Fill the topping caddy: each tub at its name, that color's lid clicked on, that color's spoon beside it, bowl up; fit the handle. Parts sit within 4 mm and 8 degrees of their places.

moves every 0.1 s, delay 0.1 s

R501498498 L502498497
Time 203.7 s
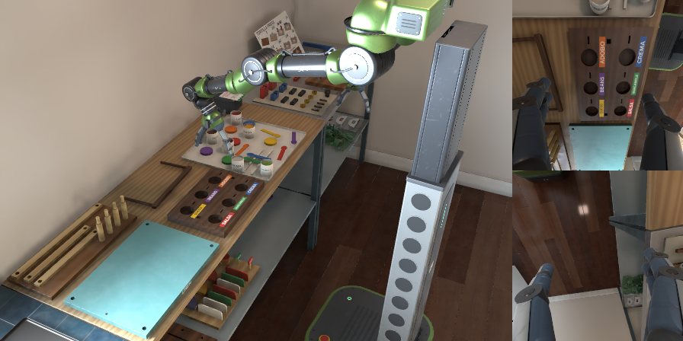C534 R618798835500600500414500551126t500425646i512574647m488574647e621709766 L463770697500600500586500449126t500575645i512426647m488426647e508673659

L502499496
L500502495501499501500
L496506491501498502500
L491511487502497503500
L486516481502496504500e504538482
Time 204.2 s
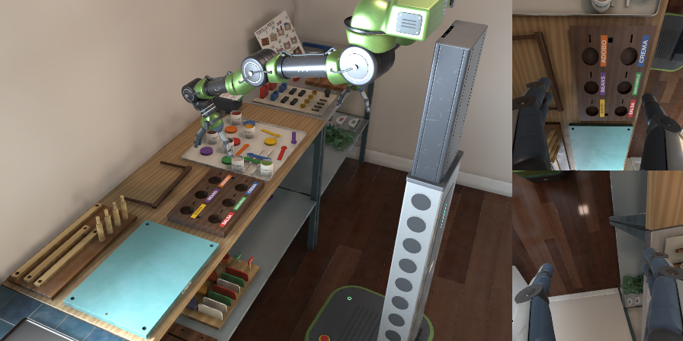C534 R618798835500600500414500551126t500425646i512574647m488574647e621709766 L461773695499600501587501450126t500575645i512426647m488426647e508675658

L483521476503495505500e507547476
L482524469503494506500e510552471
R500498497 L483526464503493507500e511550469
L485525460503492508500e514549466
L487524457504492508500
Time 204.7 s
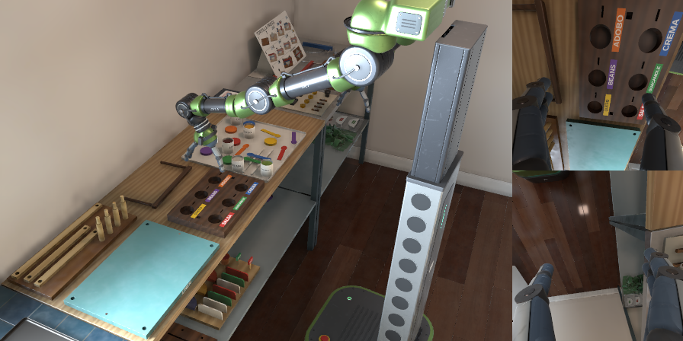C534 R618798835500600500414500551126t500425646i512574647m488574647e621709766 L453784683490599504591511459126t500575645i512426647m488426647e513697645

L491522454504492509500
L495519453503492509500
L499516453503492508500
L502512455502492508500
L505509459502493507500
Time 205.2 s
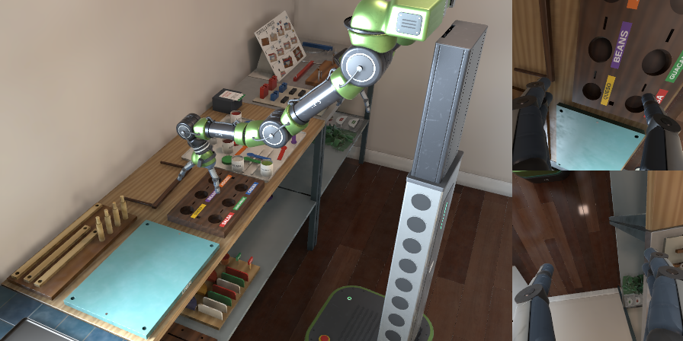C534 R618798835500600500414500551126t500425646i512574647m488574647e621709766 L450791665478597507593523470126t500575645i512426647m488426647e522713632

L507506464502494506500
L508504470501495505500
L507502477501496504500
L505501486
L502500492
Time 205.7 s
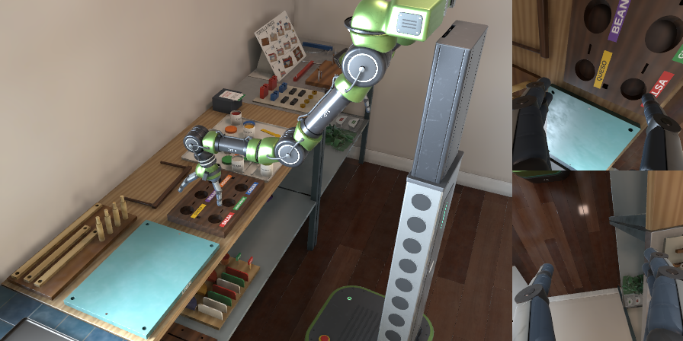C534 R618798835500600500414500551126t500425646i512574647m488574647e621709766 L453794652470595507593531478126t500575645i512426647m488426647e533724622

hold
hold
L500499499
hold
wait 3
L501499498
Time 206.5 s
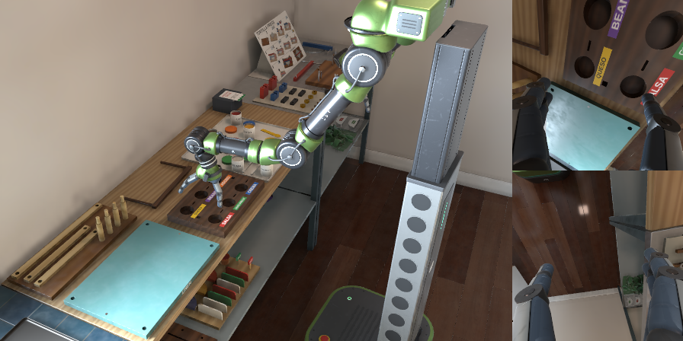C534 R618798835500600500414500551126t500425646i512574647m488574647e621709766 L453794651470595507593531479126t500575645i512426647m488426647e534725621

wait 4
L501500497500499501500
L504501493
L508503487501498502500
L514504480502497503500
L519505473503496504500
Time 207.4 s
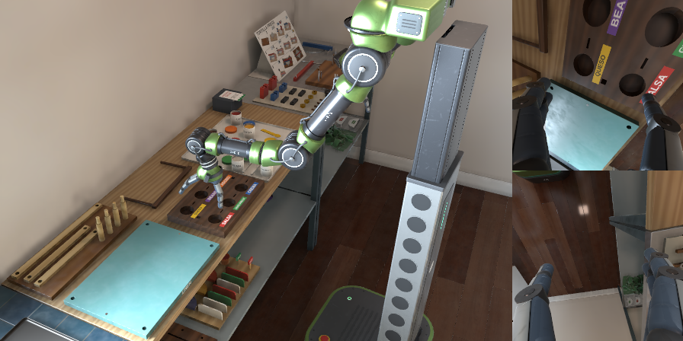C534 R618798835500600500414500551126t500425646i512574647m488574647e621709766 L454794649468595506592532480126t500575645i512426647m488426647e537727619

L525504468503495505500
L531503463503494506500
L537500461503494507500
L541496460503493507500
L545491461503493507500
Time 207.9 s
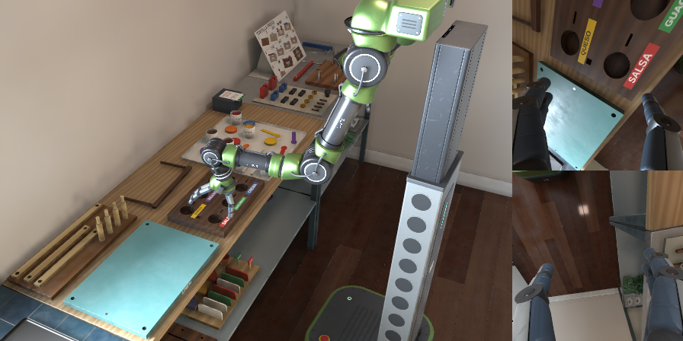C534 R618798835500600500414500551126t500425646i512574647m488574647e621709766 L465796636460592508591540488126t500575645i512426647m488426647e555735611

L546486464503493507500
L547482467502493507500
L544479471502494507500
L541479475501494506500
L535480480501495506500
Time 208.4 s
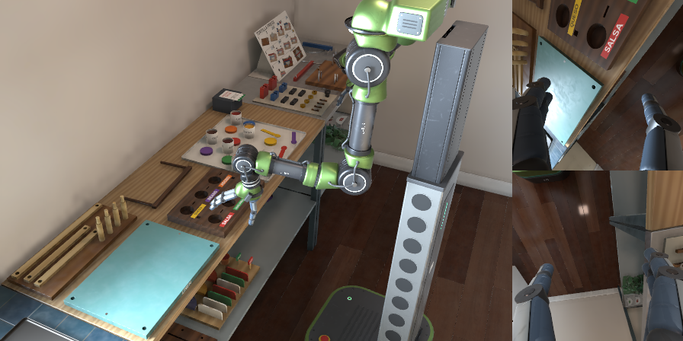C534 R618798835500600500414500551126t500425646i512574647m488574647e621708766 L486788619449586507586551500126t500575645i512426647m488426647e587738603

L528483484501496504500
L519487489501498503500
L511493493
hold
hold
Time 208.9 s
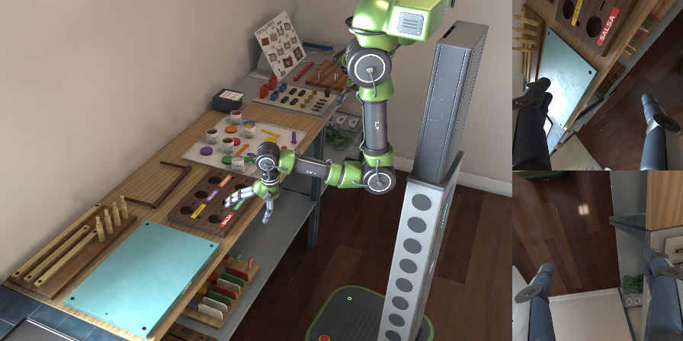C534 R618798835500600500414500551126t500425646i512574647m488574647e621708766 L496782614444583506583556504126t500575645i512426647m488426647e598736603

hold
hold
hold
R507500501501495502500t500507500i500493500m500493500
R513502503502489504500t500512500i500488500m500488500
R522503504503479506500t500511500i500489500m500489500
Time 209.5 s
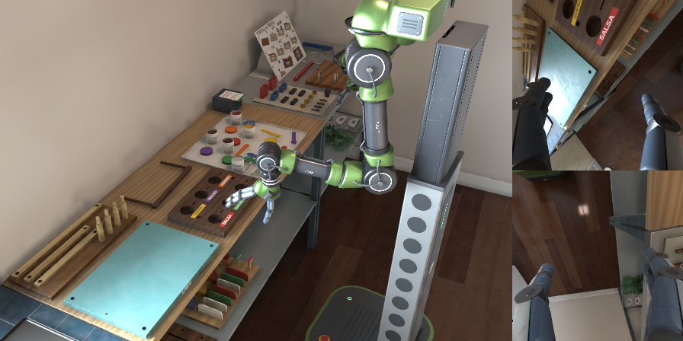C534 R618798835499600500413500550126t500427646i512572647m488572647e621709766 L496782614444583505583555504126t500575645i512426647m488426647e598736602

R527502503503471506500t500511499i500490499m500490499
R534496501503464505500t500511500i500489500m500489500
R537487498502460503500t500511500i500489500m500489500 L500499498
R539475496502458500500t500512500i500488500m500488500
R539465495502458497500t500505500i500497500m500497500
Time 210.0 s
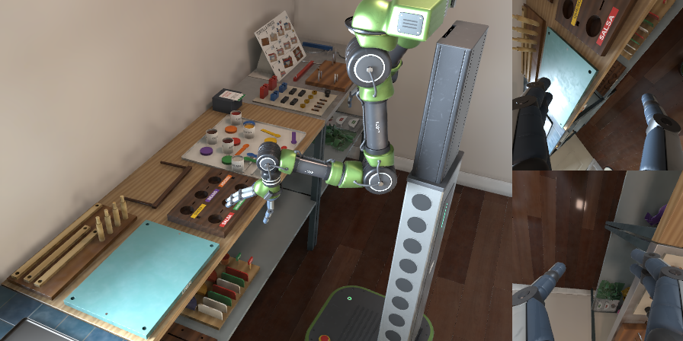C534 R632797837490600500400490502088t500447646i512552647m488552647e630722751 L496782614444583505583555504126t500575645i512426647m488426647e598736603

R536459495502461494500t500520499i500485500m500485500
R532458496502466493500t500501500i500499500m500499500
R525465498502474494500t500519498i500484499m500484499
R517474499501482495500t500494500i500503500m500503500
R510486499501490497500
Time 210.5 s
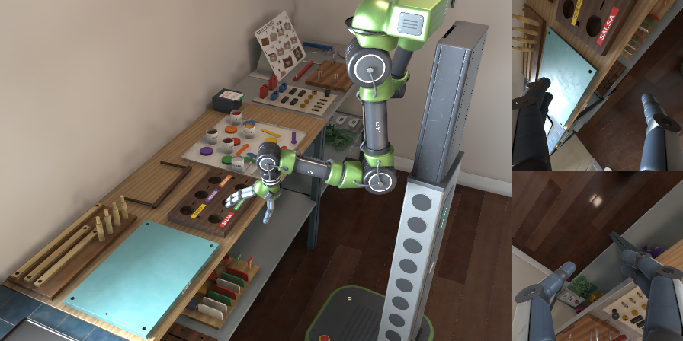C534 R646781836498600500412498452059t500463645i512539647m488539647e635729741 L496782614444583505583555504126t500575645i512426647m488426647e598736603

R504493499i500507500m500507500
hold
hold
hold
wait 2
R500499498
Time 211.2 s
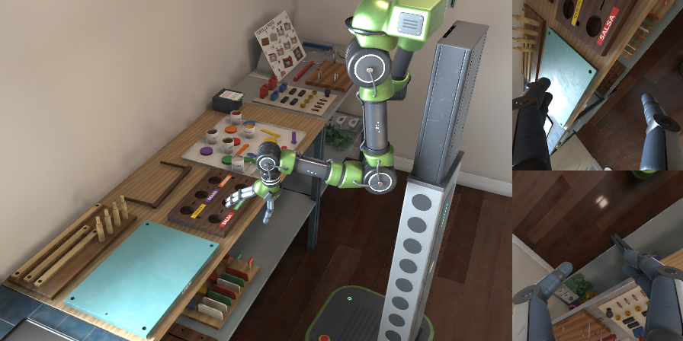C534 R648778836500600501415500447074t500454646i512545647m488545647e635729740 L496782614444583505583555504126t500575645i512426647m488426647e598736603

R500498497
hold
hold
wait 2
B501498505
B502495514
